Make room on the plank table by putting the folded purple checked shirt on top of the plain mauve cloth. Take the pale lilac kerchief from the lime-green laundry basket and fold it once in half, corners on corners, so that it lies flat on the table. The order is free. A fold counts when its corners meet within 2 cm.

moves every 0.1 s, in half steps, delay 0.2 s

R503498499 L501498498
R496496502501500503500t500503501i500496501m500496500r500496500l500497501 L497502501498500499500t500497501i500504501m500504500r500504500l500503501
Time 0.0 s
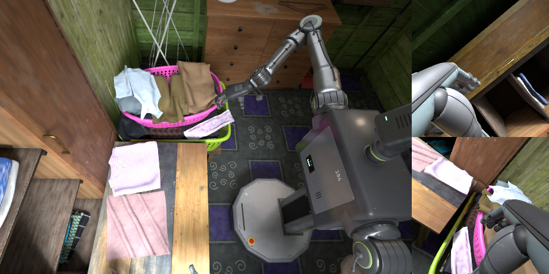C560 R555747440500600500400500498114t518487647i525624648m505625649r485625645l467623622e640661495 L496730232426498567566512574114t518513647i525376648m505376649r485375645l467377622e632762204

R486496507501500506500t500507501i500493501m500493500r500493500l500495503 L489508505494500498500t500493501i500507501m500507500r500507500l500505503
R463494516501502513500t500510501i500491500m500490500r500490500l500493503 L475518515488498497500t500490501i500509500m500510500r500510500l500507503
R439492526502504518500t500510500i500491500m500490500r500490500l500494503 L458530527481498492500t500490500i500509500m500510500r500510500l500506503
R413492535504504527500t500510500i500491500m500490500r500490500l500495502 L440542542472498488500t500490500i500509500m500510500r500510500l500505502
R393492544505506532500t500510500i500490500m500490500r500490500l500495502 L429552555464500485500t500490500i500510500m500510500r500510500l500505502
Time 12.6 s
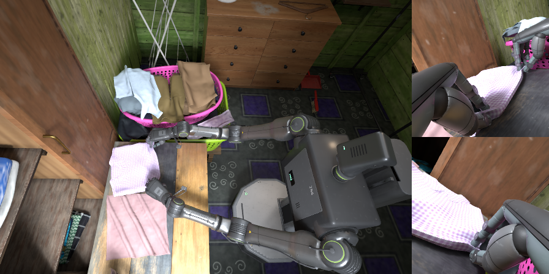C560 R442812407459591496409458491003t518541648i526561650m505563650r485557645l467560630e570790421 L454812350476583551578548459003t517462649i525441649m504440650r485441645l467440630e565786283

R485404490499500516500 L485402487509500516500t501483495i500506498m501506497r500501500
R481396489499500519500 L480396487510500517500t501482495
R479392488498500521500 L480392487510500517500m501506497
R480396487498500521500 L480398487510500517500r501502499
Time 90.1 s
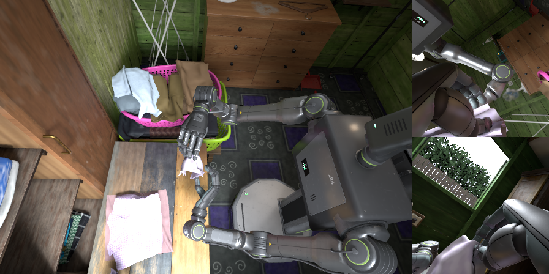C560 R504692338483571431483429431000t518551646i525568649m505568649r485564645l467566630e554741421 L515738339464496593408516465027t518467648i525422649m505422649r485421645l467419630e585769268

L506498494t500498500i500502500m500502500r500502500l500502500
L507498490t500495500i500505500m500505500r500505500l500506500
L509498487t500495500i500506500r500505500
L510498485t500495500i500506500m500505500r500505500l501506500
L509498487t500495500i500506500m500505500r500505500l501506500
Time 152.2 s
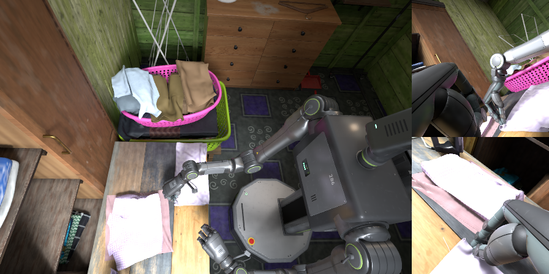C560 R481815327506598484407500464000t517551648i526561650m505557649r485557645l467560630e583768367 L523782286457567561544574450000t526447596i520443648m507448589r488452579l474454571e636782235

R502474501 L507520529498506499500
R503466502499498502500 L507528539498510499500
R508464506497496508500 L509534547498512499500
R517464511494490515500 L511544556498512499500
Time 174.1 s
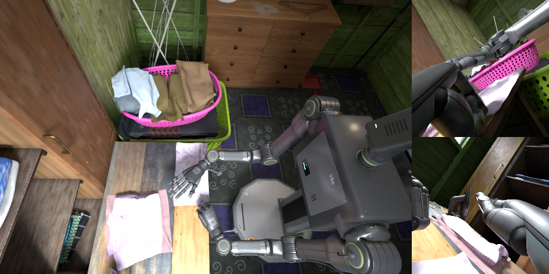C560 R495802333454571446450429450034t570621588i532669618m505676628r479668620l449638609e613782384 L525816321471569566534572440000t525448596i520443648m507448588r488452579l474454571e627783265

Rt476455513i492414520m502387468r507391494l517422503
Rt462448498i499436503m503422444r508405445l521417468
Rt470463493r506454438l512450451
Rt483481492i500494499l508487467
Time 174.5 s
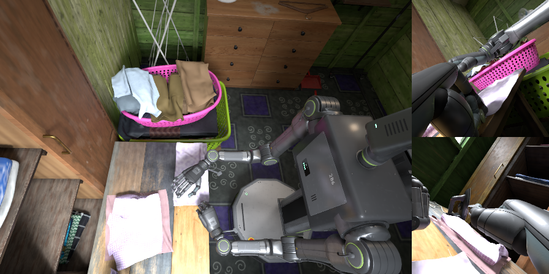C560 R495802333454571446450430450000t551584605i519578653m506562621r484571630l464575620e613782384 L525816321471569566534572440000t525448596i520443648m507448588r488452579l474454571e627783265

Rt490492496i500496499m500499493l503499489
Rt496497497i500496499m500500494l502500494
R499500497501496498500t498497499l501501495 L500496500
R499502494503492495500i500498499 L500492500
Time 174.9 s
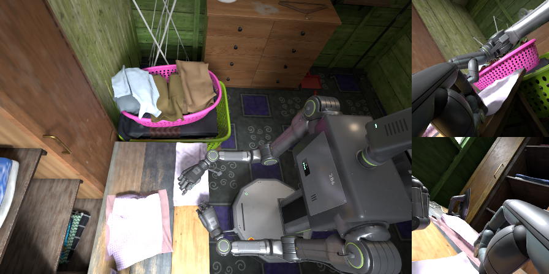C560 R495802333454571446450429450000t527554597i520560649m507551591r488548579l473545575e613782384 L525816321471569566534572440000t525448596i520443648m507448588r488452579l474454571e627783265

R494510491507486490500l500500499 L498486499
R490516486509480487500 L495480497
R489522481509482487500 L486480493
R490528479507486490500i500502501 L473486489
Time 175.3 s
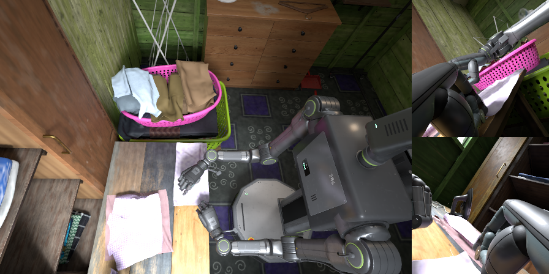C560 R495803332459573446451432446000t525552596i521555647m507552588r488548579l474546571e609781385 L524815321471569566534572440000t525448596i520443648m507448588r488452579l474454571e627783265

R494530477 L466494486
R496530478 L462500484
R498526482 L466506486
R499522487 L475510490
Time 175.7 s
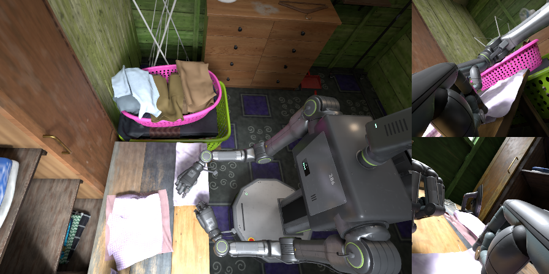C560 R494808328467577445451437440000t525552596i521556648m507552588r488548579l474546571e603779384 L520813319471569566534572440000t525448596i520443648m507448588r488452579l474454571e622782262

R500514493 L485512494
R501508496 L494510498
L498506499
hold
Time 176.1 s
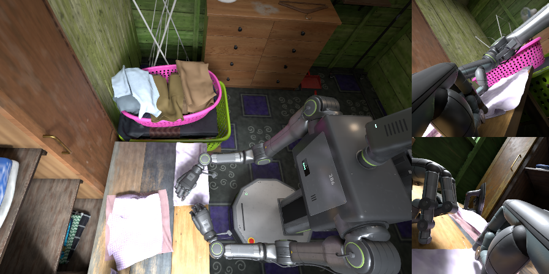C560 R493812326467577446451437440000t525552596i521556648m507552588r488548579l474546571e603779383 L516815318471569566534572440000t525448596i520443648m507448588r488452579l474454571e618782260

hold
R502500501 L500500500499504494500
R502504501 L498500499498508489500
R502508501 L495500497497514483500
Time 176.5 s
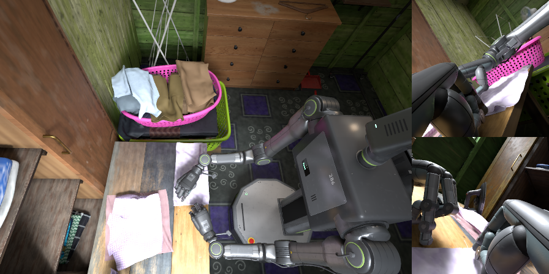C560 R493813326467577446451437440000t525552596i521556648m507552588r488548579l474546571e603779383 L516816318472569566534572440000t525448596i520443648m507448588r488452579l474454571e617782260

R500510500 L495502497498516482500
R500508500 L495502497498514484500
R500508500 L498504499
R502506501 L500506500
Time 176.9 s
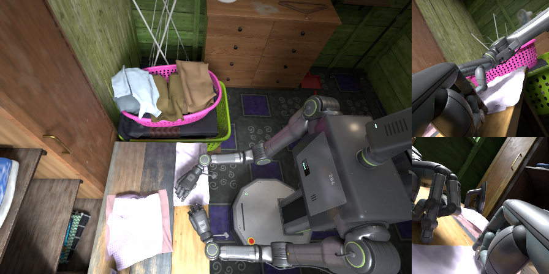C560 R493814326467577446451437440000t525552596i521556648m507552588r488548579l474546571e602779383 L515817317484572567536568436000t525448596i520443648m507448588r488452579l474454571e611780258

R503506499 L502506501
R503506499 L502504501
R503506499
R500506500
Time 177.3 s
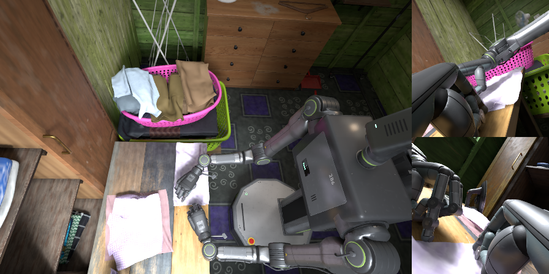C560 R493816326467577446451437440000t525552596i521556648m507552588r488548579l474546571e602779383 L515817317486572568536567435000t525448596i520443648m507448588r488452579l474454571e609780257

R500504500
R497502501 L502502501
R494502501
R492500502i499501500
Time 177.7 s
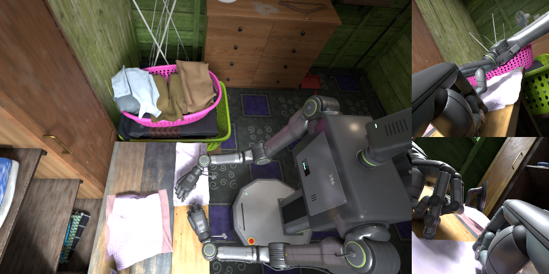C560 R493817326467577445451437440000t525552596i521556648m507552588r488548579l474546571e602779383 L515817317486572568536567435000t525448596i520443648m507448588r488452579l474454571e609780257

R490500500
R490500500
Ri499503501
R496502499
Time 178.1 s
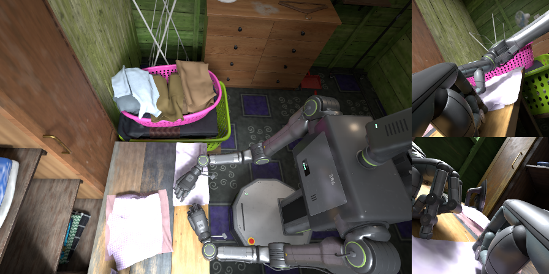C560 R491817326467577445451437440000t525552596i521555647m507552588r488548579l474546571e600778384 L515818317486572568536567435000t525448596i520442648m507448588r488452579l474454571e609780257

hold
Ri499502501 Li500501500
R500500500 Li500502499
hold
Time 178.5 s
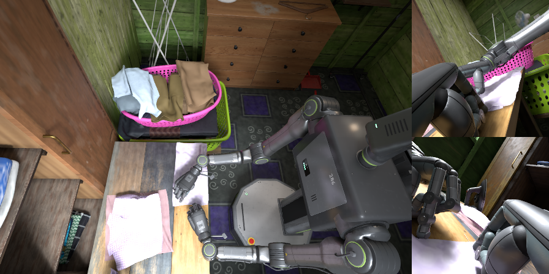C560 R491817326467577445451437440000t525552596i520558648m507552588r488548579l474546571e599778384 L515818317486572568536567435000t525448596i520442648m507448588r488452579l474454571e609780257

Li500501500
R500496500 L503500499i500499500
R500492500 L503496499i500499500
R502484501i500499500 L503488499i500502499
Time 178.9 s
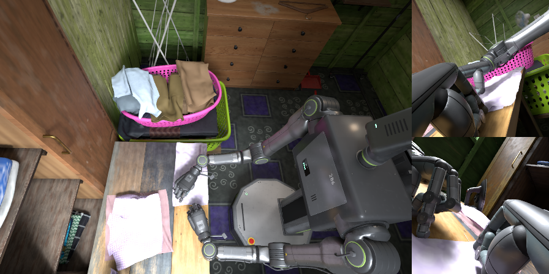C560 R491817326467577446451437440000t525552596i520558649m507552588r488548579l474546571e599778384 L515818317486572568536567435000t525448596i520443648m507448588r488452579l474454571e609780257

R504474501500498500500 L503478499i500502500
R517468504500496500500 L504472501
R534470511500492500500i500499500 L509472501500498500500
R557476519498488499500 L512476503499496502500
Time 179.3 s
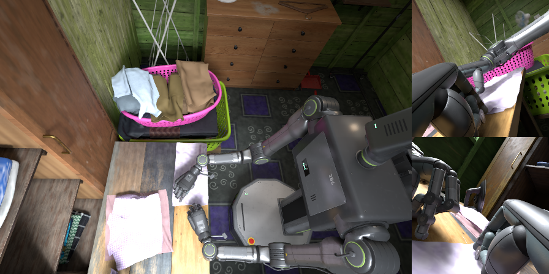C560 R491814326468577445452437439000t525552596i520557648m507552588r488548579l474546571e600778384 L515815317486573567536567435000t525448596i520443648m507448588r488452579l474454571e610780257

R577482526497484498500 L517482504499494502500
R591486530495480497500 L518486505498494503500
R596492529495480497500 L521490505498494503500
R597496525495482497500 L522492507499494502500
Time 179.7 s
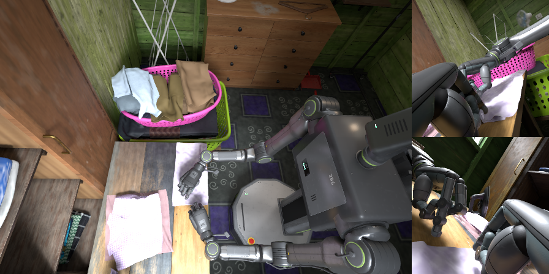C560 R502810330473577443456437436000t525552596i520557648m507552588r488548579l474546571e608780387 L517812318484573566538567436000t525448596i521443648m507448588r488452579l474454571e615781259

R595500516497486498500 L527496511499496502500
R589506507497490498500 L529500515
R584510501 L529502517
R570514497 L526506518
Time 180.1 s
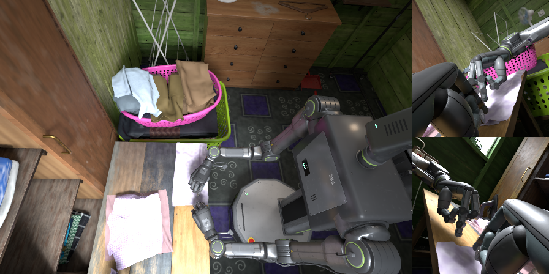C560 R518810333478576439461436434000t525552596i520557648m507552588r488548579l474546571e619783390 L521811319481573565538567436000t525448596i521443648m507448588r488452579l474454571e620782262

R554518495 L520508516
R535518495 L514510515
R519516496 L509510508
R509510497 L504506505
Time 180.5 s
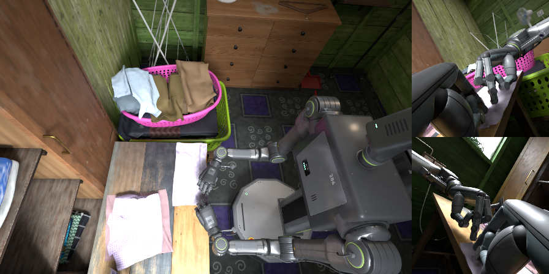C560 R527813333479576438461436434000t525552596i520557648m507552588r488548579l474546571e628784388 L525813322481573565538567436000t525448596i521443648m507448588r488452579l474454571e624782266

L503502502
L502500501
hold
hold
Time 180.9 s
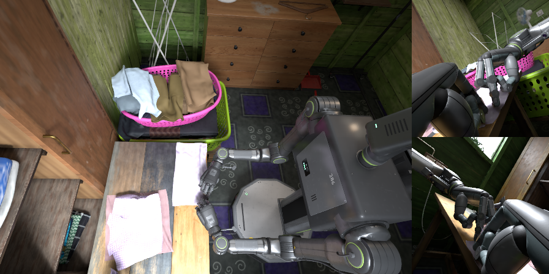C560 R529815332480576438461436434000t525552596i520557648m507552588r488548579l474546571e629784388 L525814323481573565538567436000t525448596i521443648m507448588r488452579l474454571e624782266

R500502500 L501500498
R501504498 L501502498
R501508498 L501504498
R501510498 L501504498
R499512497 L501506498
R499512497
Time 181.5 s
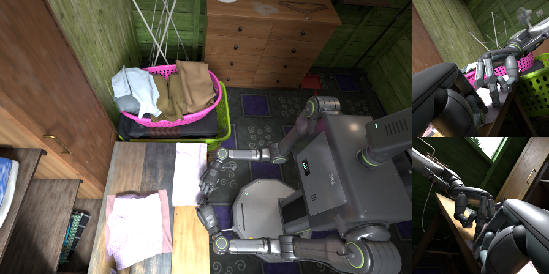C560 R529815332480576438461436434000t525552596i520557648m507552588r488548579l474546571e628784388 L525814323481573565538567436000t525448596i521443648m507448588r488452579l474454571e624782266

R498508499 L500504500
R497504501 L497500501
R494504501i500499500 L493500500
R491504499 L488500499
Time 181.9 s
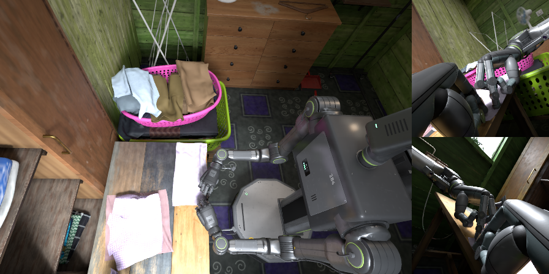C560 R528817332480576438461436434000t525552596i520557648m507552588r488548579l474546571e628784388 L525815323481573565538567436000t525448596i521443648m507448588r488452579l474454571e623782266

R491502499 L487500498
R491502499 L487500498
R490504500 L486500500
R490504500 L486500500
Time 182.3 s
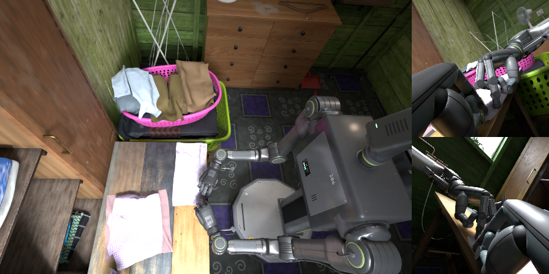C560 R527817332480576438461436434000t525552596i521557648m507552588r488548579l474546571e626783388 L523816323481573565538567436000t525448596i521443648m507448588r488452579l474454571e621782265

L480500501
L476500500500498500500
L471498500
L470496499
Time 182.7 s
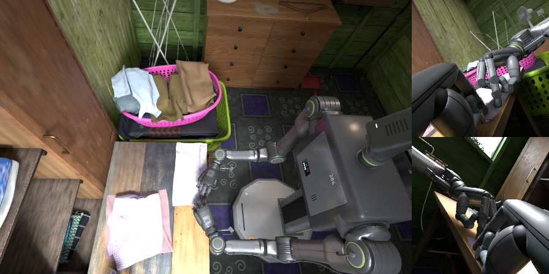C560 R525817332480576438461436434000t525552596i521556648m507552588r488548579l474546571e625783388 L520816323481573565538567436000t525448596i521443648m507448588r488452579l474454571e618781264

L470498499
Ri500501500 L471498500
L473498501
L478498500
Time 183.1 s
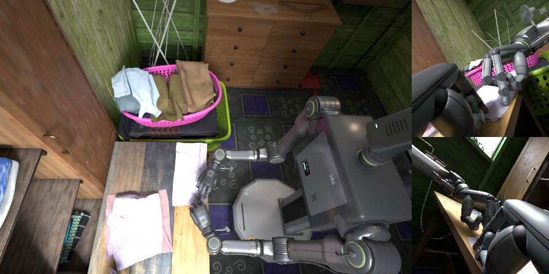C560 R525817332480576438461436434000t525552596i521556648m507552588r488548579l474546571e625783388 L515816322481573565539567437000t525448596i521443648m507448588r488452579l474454571e613780263

Ri499503501 L486498500
hold
hold
Ri500501500
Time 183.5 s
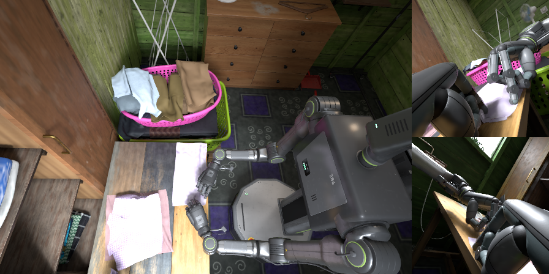C560 R525817332480576438461436434000t525552596i520557648m507552588r488548579l474546571e625783388 L511816322481573565539567436000t525448596i521443648m507448588r488452579l474454571e610780262

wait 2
L500492500
Ri499502501 L500486500
L506478499
Ri500501500 L516476498
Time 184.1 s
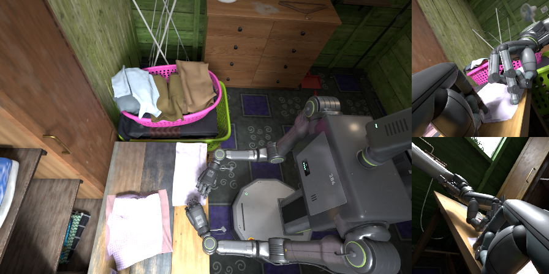C560 R525817332480576438461436434000t525552596i520558648m507552588r488548579l474546571e625783388 L511815322481573565539567437000t525448596i521443648m507448588r488452579l474454571e610780262

Ri500499500 L535482495
Ri500501500 L551490493
L553500493
L548510494
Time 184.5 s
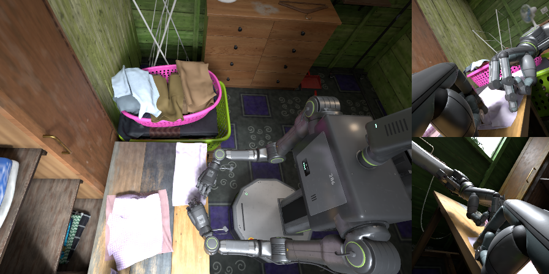C560 R525817332480576438461436434000t525552596i520560649m507552588r488548579l474546571e625783388 L515812322480573565539567436000t525448596i521443648m507448588r488452579l474454571e615781263

Ri499502501 L532518495
Ri501495499 L521524497
Ri501493498 L511524498
Ri501495498 L506520499
